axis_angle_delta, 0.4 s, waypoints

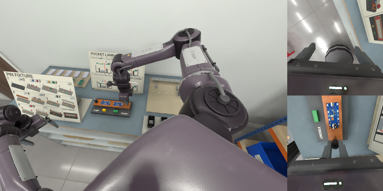R 454 -303 94, 0 0 -100, 55 -84 0, 18. L 621 128 106, 0 0 -100, 0 -100 0, 110. Base. Head -49 52. Camera 106 -60 680, 40 -47 -79, -76 -65 0

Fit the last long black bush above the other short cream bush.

right position: 0.0 0.0 -0.4; gripper: 0.0
left position: 0.0 0.0 0.0; rotation: -0.70 -0.71 -0.08 0.1
base: 0.0 0.0 0.0
